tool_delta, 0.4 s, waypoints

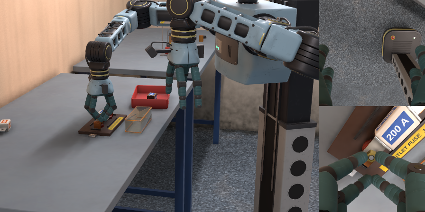R -193 563 1678, 0 100 0, 89 0 46, 8, tips 18 -13 130, 19 12 130, -19 6 128, -19 -6 129. L 58 360 1235, 0 100 0, -24 0 97, 112, tips 19 66 131, 19 -66 131, -19 -66 131, -19 66 131. Base. Camera 1466, 0 30 95, 100 0 0

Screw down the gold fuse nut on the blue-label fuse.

R510483499500500626492t501509497i500487494m500492496r500508496 L500500500500500500500 B500500500
